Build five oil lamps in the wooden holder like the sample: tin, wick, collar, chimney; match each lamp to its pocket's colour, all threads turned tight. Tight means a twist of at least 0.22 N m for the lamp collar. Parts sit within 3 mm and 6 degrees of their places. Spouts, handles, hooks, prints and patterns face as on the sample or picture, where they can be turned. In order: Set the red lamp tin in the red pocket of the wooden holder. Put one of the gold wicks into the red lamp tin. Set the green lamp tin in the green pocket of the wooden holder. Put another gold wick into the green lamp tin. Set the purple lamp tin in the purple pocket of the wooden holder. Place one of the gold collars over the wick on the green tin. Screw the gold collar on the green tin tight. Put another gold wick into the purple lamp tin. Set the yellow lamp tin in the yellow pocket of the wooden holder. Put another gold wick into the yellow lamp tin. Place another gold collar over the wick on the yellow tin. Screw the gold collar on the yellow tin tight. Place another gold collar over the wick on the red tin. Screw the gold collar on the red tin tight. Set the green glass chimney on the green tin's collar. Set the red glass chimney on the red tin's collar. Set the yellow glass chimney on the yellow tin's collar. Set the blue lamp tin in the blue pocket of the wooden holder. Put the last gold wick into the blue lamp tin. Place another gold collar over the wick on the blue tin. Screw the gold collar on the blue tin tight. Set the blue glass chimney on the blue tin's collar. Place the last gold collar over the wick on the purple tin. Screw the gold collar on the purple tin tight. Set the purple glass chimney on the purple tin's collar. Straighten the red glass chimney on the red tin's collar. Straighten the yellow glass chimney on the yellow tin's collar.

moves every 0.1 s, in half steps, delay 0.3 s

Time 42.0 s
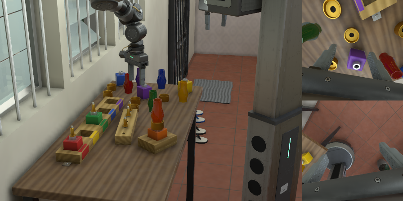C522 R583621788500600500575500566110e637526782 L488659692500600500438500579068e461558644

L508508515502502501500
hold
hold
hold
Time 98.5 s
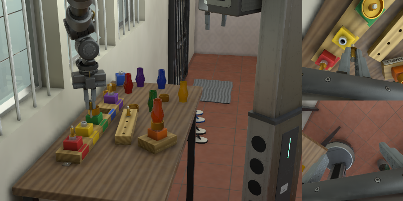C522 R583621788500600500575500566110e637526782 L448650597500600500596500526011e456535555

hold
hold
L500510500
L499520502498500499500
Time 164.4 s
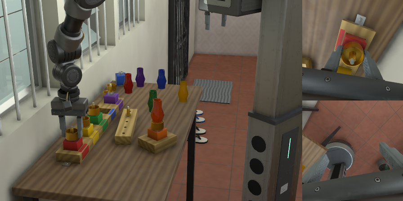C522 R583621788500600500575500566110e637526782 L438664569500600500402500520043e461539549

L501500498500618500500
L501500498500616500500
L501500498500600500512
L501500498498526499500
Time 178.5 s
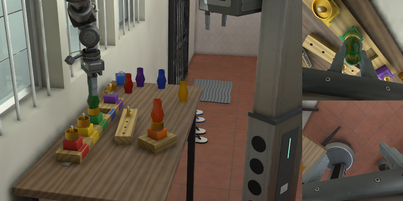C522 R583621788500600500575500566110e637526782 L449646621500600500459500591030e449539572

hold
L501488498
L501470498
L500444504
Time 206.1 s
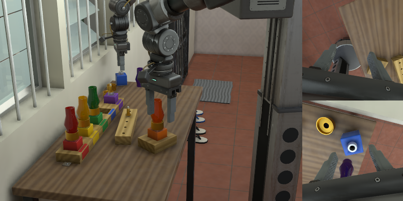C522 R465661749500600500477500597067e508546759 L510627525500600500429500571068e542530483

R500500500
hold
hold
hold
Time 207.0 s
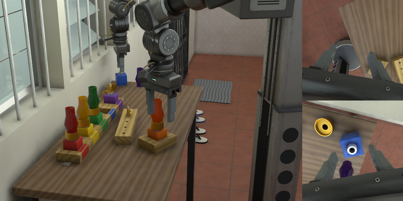C522 R465663749500600500477500597067e507548758 L511627525500600500429500571068e542530483

R500536500
R500526500
R500516502502500500475
R500508500
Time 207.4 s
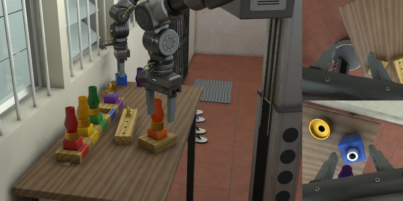C522 R465670748500600500477500597067e506554754 L510627525500600500429500571068e542530483

R500506500
hold
hold
hold
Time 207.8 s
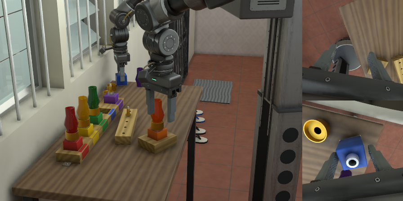C522 R465674748500600500477500597058e505557752 L511627525500600500429500571068e542530483

hold
R500502500500500500490
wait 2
R500486500
R502466498500498500500e502468518
R498436484500492502500e501446528
R498418464498486500500e501436528
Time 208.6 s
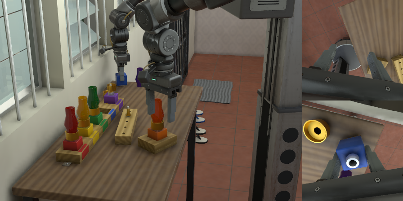C522 R465675748500600500477500597049e505557751 L511627525500600500429500571068e542530483

R495414440500480500500e496442517
R495426422500474500500e482452498
R491440406500470500500e472464481
R488450401500470498500
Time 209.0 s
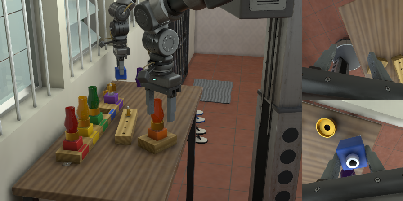C522 R465666746499600501473499596049e506548756 L510627525500600500429500571068e542530483

R488460397500472498500
R490466394500472500500
R491470392500472500500
R489472392500470500500e454488435
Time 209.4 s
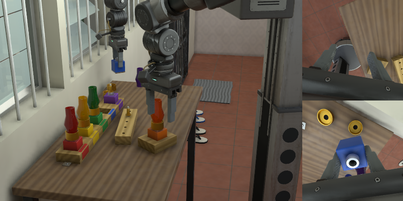C522 R463650728499600500454499589049e501540754 L511627525500600500429500571068e542530483

R489478389500470500500e453488427
R489480389500470500500e457490424
R491486390500472498500e460500418
R489488389498472500500e462498412
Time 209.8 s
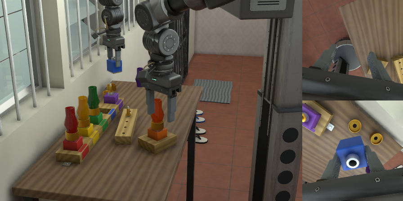C522 R461644706499600500437499578049e493538743 L511627525500600500429500571068e542530483

R489494391498472500500
R489500391500472500500
R489510391500472500500
R489522392500472502500
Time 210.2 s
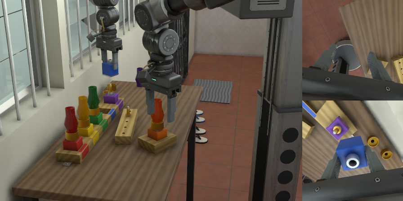C522 R459641683500600500422500563049e484537726 L510627525500600500429500571068e542530483

R489542403500470502500
R492560416500470500500
R495576440498472500500e506550413
R496580462498474502500
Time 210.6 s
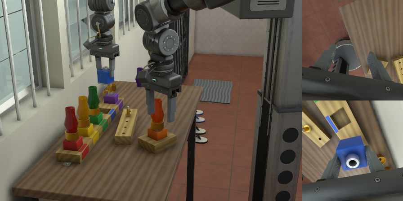C522 R457642663500600500412500548049e480539706 L511627525500600500429500571068e542530483

R498564484500480502500
R500544496500486500500
R498520502
hold
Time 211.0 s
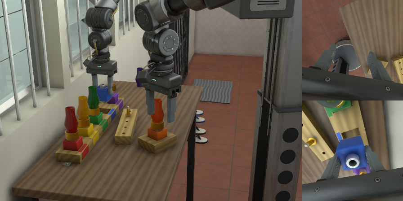C522 R455657647500600500404500527049e481549688 L510627525500600500429500571068e542530483

hold
hold
R500508500
R498520500
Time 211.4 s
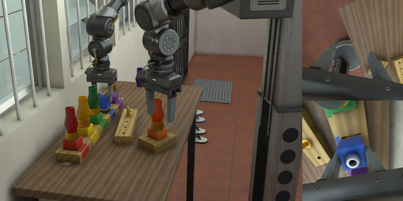C522 R455663646500600500402500521049e482553685 L511627525500600500429500571068e542530483

R498534502
R500542502
R500536500
R500522500
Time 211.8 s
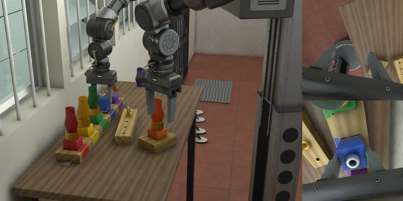C522 R455666646500600500402500521049e483555684 L511627525500600500429500571068e542530483

R500508502
hold
hold
R500500500
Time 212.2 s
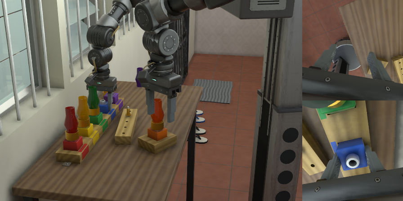C522 R454672647500600500402500521049e485560681 L511627525500600500429500571068e542530483

hold
R500500500500500500513
hold
hold
hold
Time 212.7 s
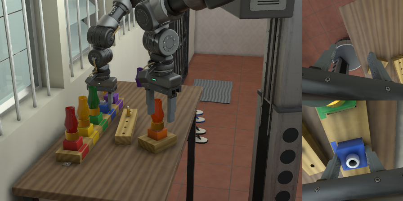C522 R455672647500600500402500521049e485561681 L511627525500600500429500571068e542530483

R500492500
R500478500
R502454500500494500500
R506428499500486500500
R519424490500476500500e477432525
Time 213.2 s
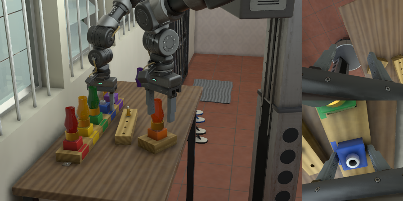C522 R455672647500600500402500521062e485560681 L511627525500600500429500571068e542530483

R540438479500468500500e481442510
R567466466502462500470
R583488456502460500500
R589506453500460498500
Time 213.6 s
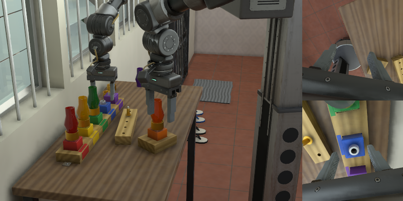C522 R456659646499600500401499512062e481550686 L510627525500600500429500571068e542530483

R583518456500460498500e509522471
R563524469500466500500e511532477
R538526479500478500500
R517520492500488500500
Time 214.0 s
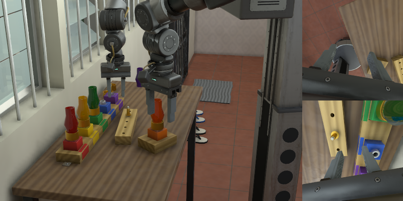C522 R471656638499600500401499485033e480546684 L511627525500600500429500571068e542530483

hold
hold
hold
R500508498
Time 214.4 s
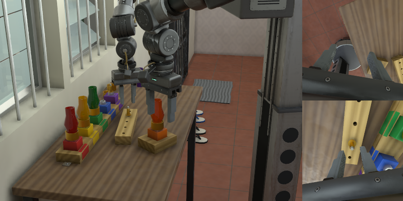C522 R481660633499600500405499467032e482551680 L511627525500600500429500571068e542530483

R500520498500500498500
R500530498
R498532500
R500532500
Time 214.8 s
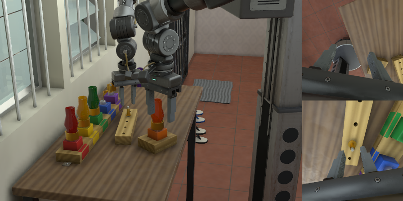C522 R481661633499600500406499467032e482552680 L511627525500600500429500571068e542530483

R502530500e510528501
R500522500e509526505
R500514502500500500475e507522507
R498506500
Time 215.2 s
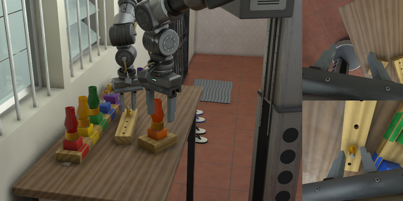C522 R481668632501600500406501467032e484557678 L510627525500600500429500571068e542530483

R500506502
hold
hold
hold
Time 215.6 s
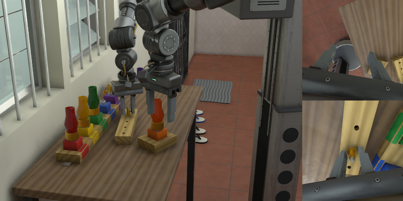C522 R480671633501600500406501467018e486561679 L511627525500600500429500571068e542530483

hold
R500502500498500500490
hold
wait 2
R500486500
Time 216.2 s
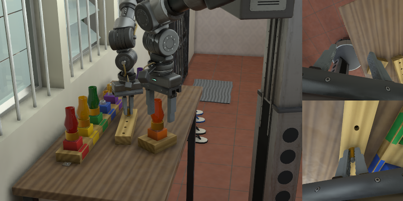C522 R481671633500600500406500467011e486561679 L511627525500600500429500571068e542530483

R500466500
R496432500
R492412503
R472410515502500500500
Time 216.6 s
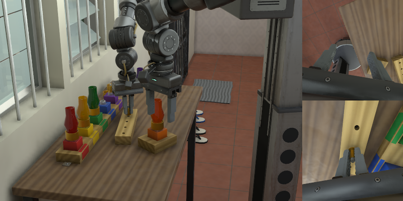C522 R481670633500600499406500467010e486561679 L511627525500600500429500571068e542530483

R449424528e481436524
R426446541e485446528
R413466546
R411488549
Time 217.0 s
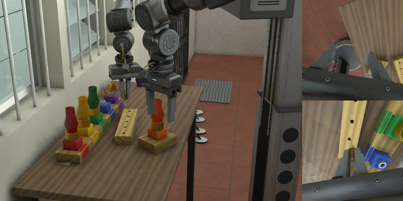C522 R477653634500600500406500467010e481550684 L511627525500600500429500571068e542530483

R420502542
R449516528
R475522513
R492518503
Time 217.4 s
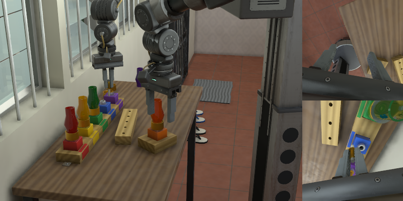C522 R460647643501600500406501467010e479542689 L511627525500600500429500571068e542530483

R498506500
hold
hold
hold
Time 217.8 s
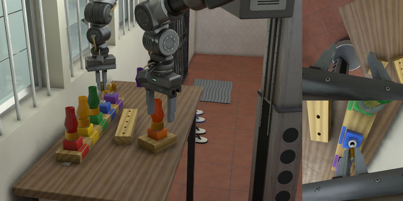C522 R454651646500600500406500467010e480545689 L511627525500600500429500571068e542530483

R500508502
R500518502
R500530502
R500538502
